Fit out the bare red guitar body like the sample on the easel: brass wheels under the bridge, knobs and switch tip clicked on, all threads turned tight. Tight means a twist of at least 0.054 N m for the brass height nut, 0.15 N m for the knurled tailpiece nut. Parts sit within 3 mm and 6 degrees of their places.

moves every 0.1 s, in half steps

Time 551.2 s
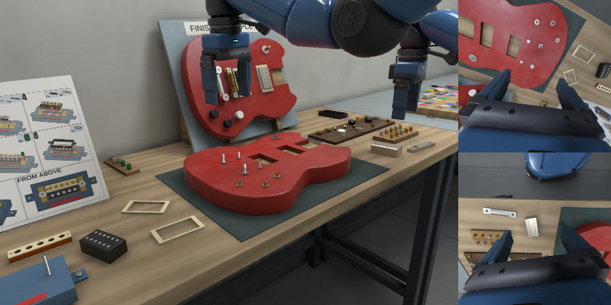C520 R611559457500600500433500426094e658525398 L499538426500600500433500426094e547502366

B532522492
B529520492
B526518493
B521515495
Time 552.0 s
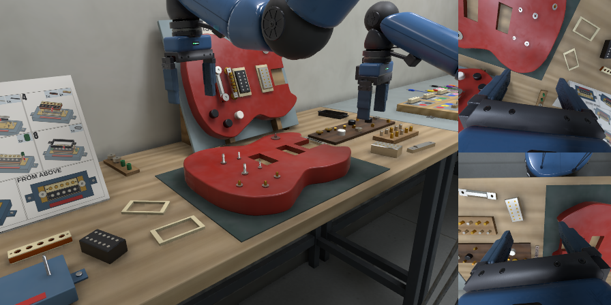C520 R591559461500600500430500428094e637525400 L479538434500600500431500428094e525502372

hold
hold
hold
hold
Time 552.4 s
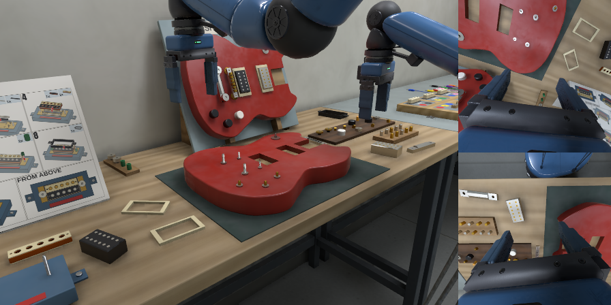C520 R592559461500600500431500428094e638525400 L480538434500600500431500428094e526502372

hold
R494514509500500500460 L495514492500498500460
R490528521500500500460 L492530481500494500460
R482536543500500500460 L488550470500494500460
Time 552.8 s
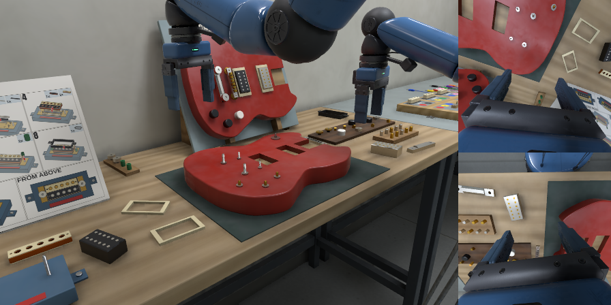C520 R590563465500600500431500428084e636525402 L478542431500600500433500426083e526503371

R474536562500500500460 L479566461500494500460
R463524579500500500460 L473576451500494500472
R458510589500500500470 L467574443500494500500
R458502592 L463566433500492500500
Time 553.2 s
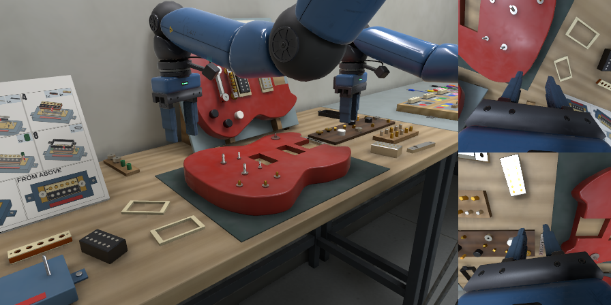C520 R582568483500600499431500428033e627524415 L472558419500600500436500423048e526508363

R458500592 L461554425500492500500
R458498589 L459542419501494502500
R462502585 L459530415501494502500
R468520571 L456518411500494500500
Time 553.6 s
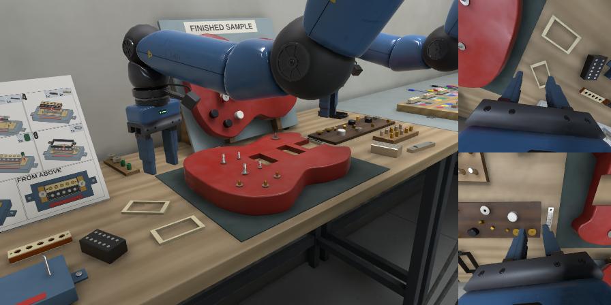C520 R573569502500600499431500428033e617517433 L463567401500600501440501420048e526512353

R474538555 L454508411498494501500
R486540530 L454502411498494501500
R496532512 L454500411500494500500
R501518502 L454498411500494500500
